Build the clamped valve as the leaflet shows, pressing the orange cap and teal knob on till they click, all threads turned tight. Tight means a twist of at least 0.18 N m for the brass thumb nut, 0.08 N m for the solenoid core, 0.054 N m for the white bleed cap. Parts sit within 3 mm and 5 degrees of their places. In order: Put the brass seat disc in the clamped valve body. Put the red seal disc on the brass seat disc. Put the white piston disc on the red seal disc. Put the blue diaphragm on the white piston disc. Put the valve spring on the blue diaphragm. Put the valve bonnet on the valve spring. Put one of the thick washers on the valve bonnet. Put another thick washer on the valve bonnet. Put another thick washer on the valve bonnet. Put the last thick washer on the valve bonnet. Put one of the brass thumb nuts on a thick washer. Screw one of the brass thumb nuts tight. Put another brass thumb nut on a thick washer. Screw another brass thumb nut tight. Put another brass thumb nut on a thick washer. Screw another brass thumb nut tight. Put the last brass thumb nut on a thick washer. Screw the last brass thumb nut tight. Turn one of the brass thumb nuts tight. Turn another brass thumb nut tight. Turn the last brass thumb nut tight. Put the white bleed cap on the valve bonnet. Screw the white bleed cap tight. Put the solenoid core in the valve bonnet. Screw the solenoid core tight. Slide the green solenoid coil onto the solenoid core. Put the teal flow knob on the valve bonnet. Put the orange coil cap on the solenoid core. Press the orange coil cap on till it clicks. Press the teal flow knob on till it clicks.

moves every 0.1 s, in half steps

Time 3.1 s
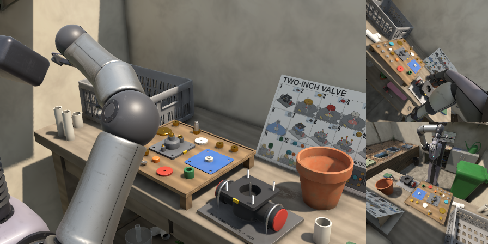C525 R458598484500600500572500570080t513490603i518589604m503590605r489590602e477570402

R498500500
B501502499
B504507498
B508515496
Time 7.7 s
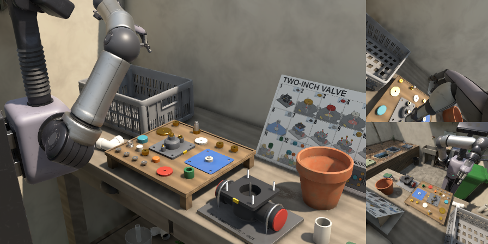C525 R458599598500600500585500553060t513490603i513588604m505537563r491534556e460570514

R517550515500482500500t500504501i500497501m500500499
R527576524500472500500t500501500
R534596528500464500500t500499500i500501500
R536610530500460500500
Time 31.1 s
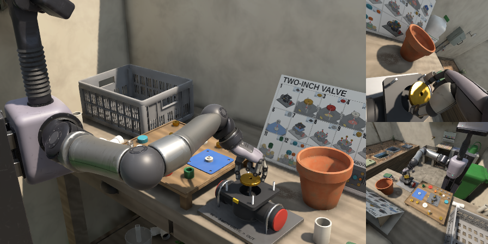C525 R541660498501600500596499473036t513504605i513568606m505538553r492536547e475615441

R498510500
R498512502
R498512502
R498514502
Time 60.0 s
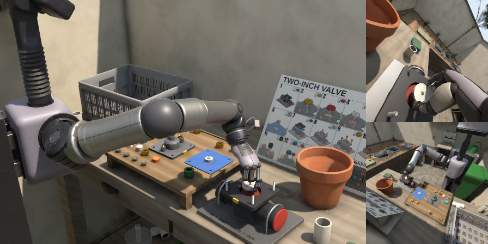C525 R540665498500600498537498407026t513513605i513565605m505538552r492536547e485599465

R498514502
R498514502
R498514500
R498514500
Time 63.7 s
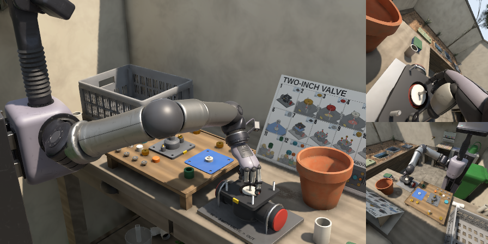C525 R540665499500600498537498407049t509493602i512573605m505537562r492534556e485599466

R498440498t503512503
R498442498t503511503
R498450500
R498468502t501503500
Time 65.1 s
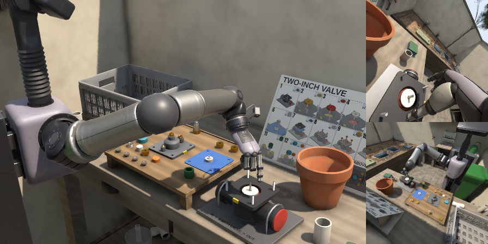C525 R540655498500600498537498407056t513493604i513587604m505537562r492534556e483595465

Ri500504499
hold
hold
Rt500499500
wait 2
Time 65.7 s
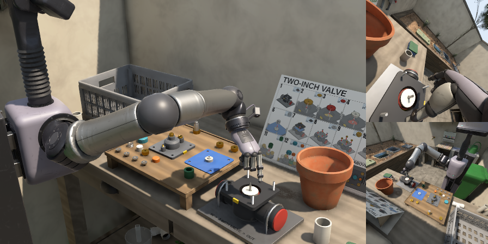C525 R540655498500600498537498407061t513489603i513589604m505537562r492534556e483595465

R491498519500494500500t500502501i500498501
R482498539500488500500t500506502i500495502
R470498566500478500500t500510503i500491503r500500499
R461498586500472500500t500506501i500499501r500499500
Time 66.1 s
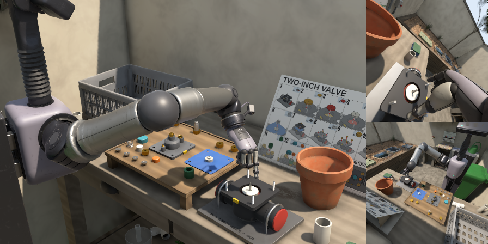C525 R537655504500600498543498410051t513496605i513583606m505537562r492534555e483594466

R452498603502466500500t500504499i500496499r500499500
R447498617502462500500t500503496i500495495r500500501
R442498625502458500500t500506493i500490490r500501500
R442496627500458500500t500506492
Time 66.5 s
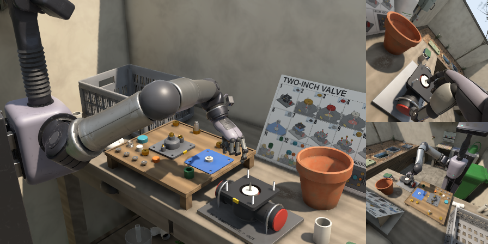C525 R530655522501600499561499421040t513502601i513574599m505537562r492534556e484591474

R445498623500460500500t500509490i500495494e506488564
R447498617502462502500t500504499i500498500m500500499r500500499
R449500607502464502500t499500498i500498496m499500500r500499500
R454502599502466502500t500506496i501493496m500500501
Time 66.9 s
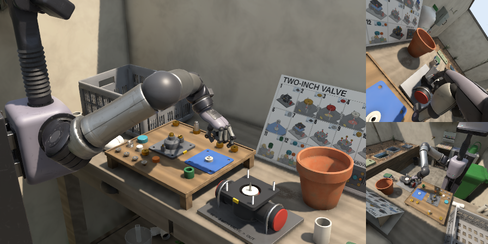C525 R522655539500600499576499435033t513507596i513570594m505537562r492534555e484589484

R456508592502468500500t500501498i500501500m500500501
R461518582502472500500t500503499i500499501m500500498r500501498
R470532564502478500500t500501498i500499498m500500499r500501500
R479542547500484500500t501506497i501492497
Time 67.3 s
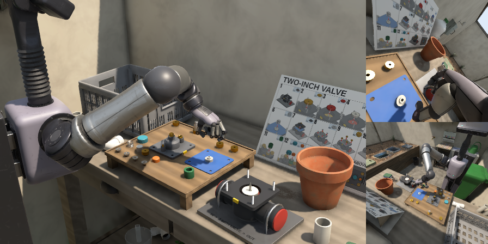C525 R516658551500600500584500446028t513512592i513567593m505537561r492534555e484589492

R486548527t500499499i500501499m500500501r500500501
R493548514t500505498i500495498m500500499r500500499
R496544506t500504499i500497499m500500501r500499500
R498538502
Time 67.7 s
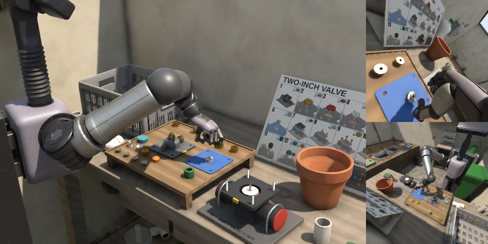C525 R515665554500600499586500449020t513516590i514562591m505537562r492534555e485592497

R498530500t500498500i500499500r500500501
R498520500t500501500i500497500m500500499r500500499
Rt500498500i500499500m500499500r500501500
Rt500502499i500497499m500500499
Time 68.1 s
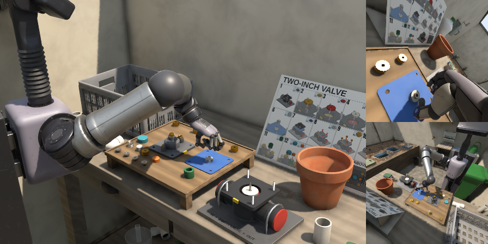C525 R515669554500600500586500449019t513516590i514560591m505536562r492534555e486593498

Rt500501500i500501500m500500501r500500501
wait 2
R496510500
R496522500
R496532500
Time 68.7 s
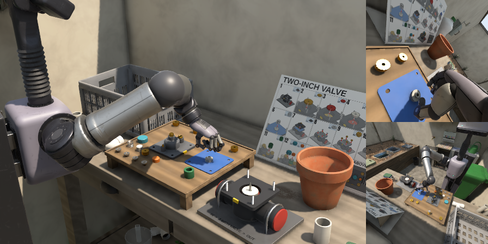C525 R515670554500600500586500449018t513517590i514561591m505536563r492534556e487594498

R496536502502500500500
R496534502
R496530502
R498524500
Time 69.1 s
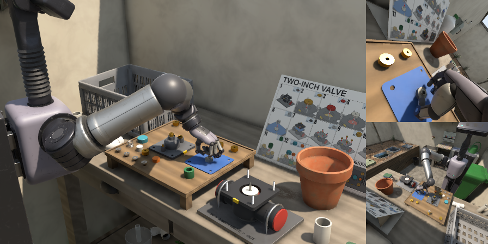C525 R515676554500600500586500449018t513517590i514561591m505536563r492534556e487596499

R498520500
R498516500
R498512502
hold
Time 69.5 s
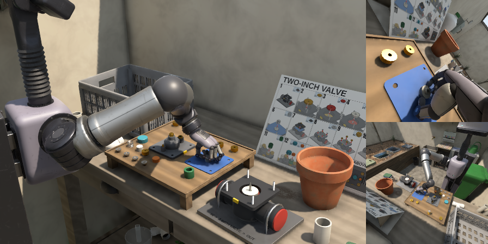C525 R515679554500600501586500449018t513517590i514561591m505536563r492534556e488598500

hold
R498500500
Rt501505500i500496501
hold
Ri501496501
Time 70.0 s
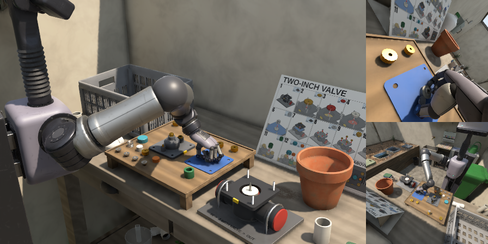C525 R515679554500600501586500449014t514520591i514558591m505536563r492534556e488598500

Rt500498500i501495500
hold
Rt500500499i500499499m500500499
Rt500506498i500497498m500500498r500500498
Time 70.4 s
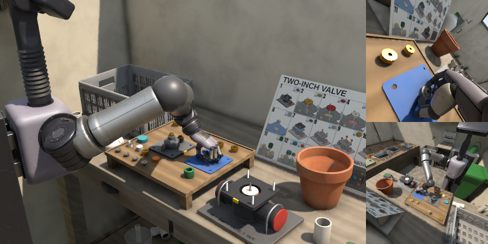C525 R515679554500600501586500449014t514518591i515555591m505536563r492534556e488598500

Rt501511497i501494497m500500497
Ri501493497m500500497r500500497
Rt501510497i501491497m500500497
Rm500500497r500500498
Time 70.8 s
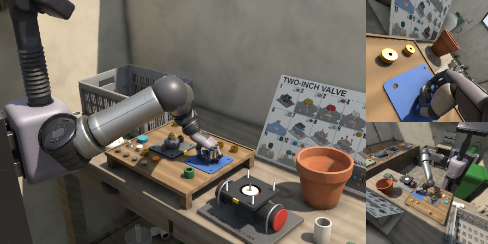C525 R515679554500600501586500449012t514521590i515555591m505537559r492534553e488598500

Rr500500498
Rm500500497r500500498
hold
Rm500500498r500500498
Ri502490496m500500498r500500498
hold
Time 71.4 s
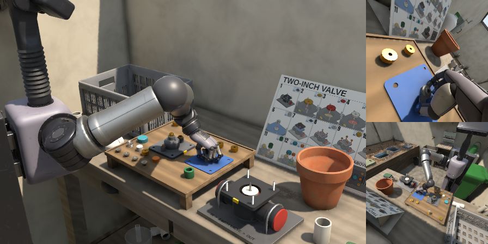C525 R515679554500600501586500449011t514522590i514556591m505537555r492534550e488598500

R498496502
R498492502m500501499r500501499
R498484502
R498476500
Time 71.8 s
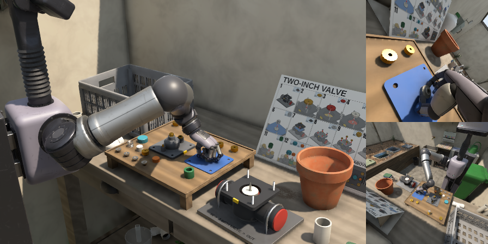C525 R515678554500600500586500449012t514522590i515556591m505537553r492534548e488598500

R498468500
R498458500r500501499
R498446502
R498428502
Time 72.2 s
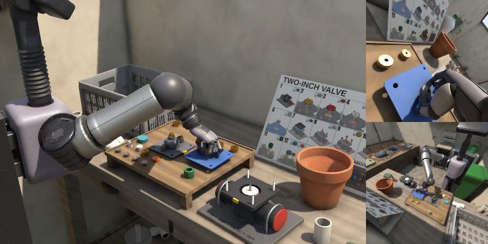C525 R515674554500600501586500449012t514522590i515556591m505538553r492535548e487595498

R503418488
R514414461
R528426430498502500500
R540450404
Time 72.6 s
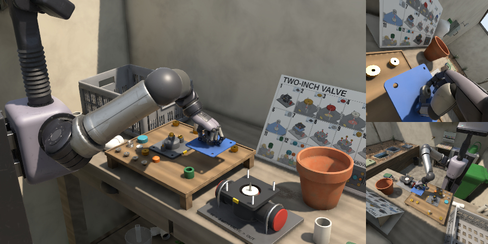C525 R517660549500600501586500449012t514522590i515556591m505538553r492536547e485590491

R547472387498504500500
R551488379500504500500e493518387
R551496379500504500500e491526389
R549498385e488530397
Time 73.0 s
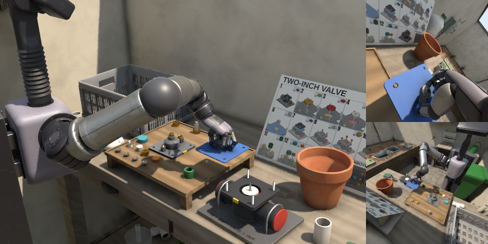C525 R525657532500600500585500447012t514522590i515556591m505538553r492536547e484591474

R545498392498502500500
R540498400498502500500
R538500408498504500500
R535500414
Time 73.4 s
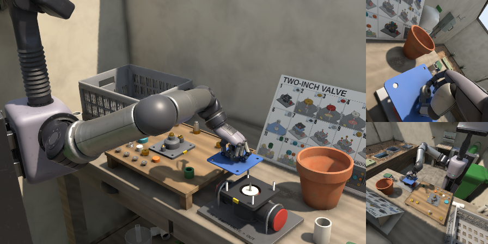C525 R532657515499600500584500446012t514522590i515556591m505538553r492536547e481595461

R533500422
R528502430
R524504439
R521506449500502498500
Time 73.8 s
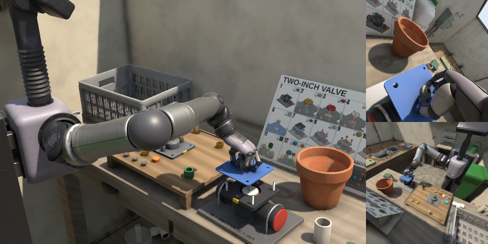C525 R537658504500600500583500445012t514522590i515556591m505538553r492536547e479600452

R516512461
R512518475
R505520486
R502518494
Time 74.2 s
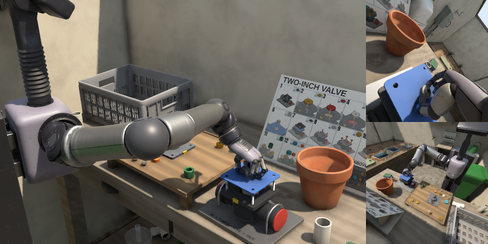C525 R540660498500600500583500444012t514522590i515556591m505538553r492536547e478603449

R498514500
hold
hold
R498500500
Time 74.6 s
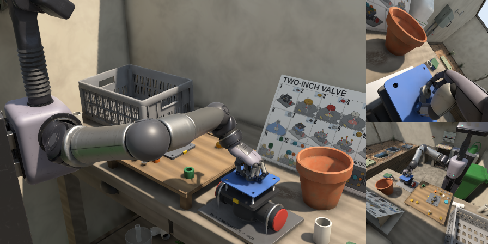C525 R540662498500600500583500444012t514522590i515556591m505538553r492536547e478603449

hold
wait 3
R500500502496502500500
R500502502494502500500
R500506502
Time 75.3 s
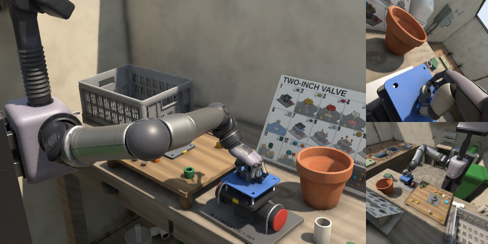C525 R540662498500600499583499444012t514522590i515556591m505538553r492536547e478603450

R500508502
R500512500
R498512500
R498514500
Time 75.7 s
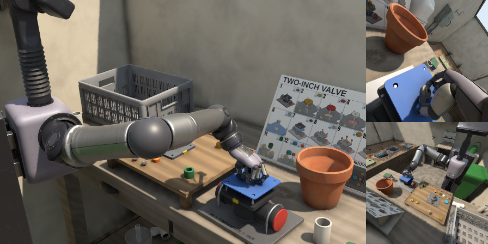C525 R540664498500600498583498444012t514522590i515556591m505538553r492536547e479603451

R498514502
R498514502
R498514502
R500514502
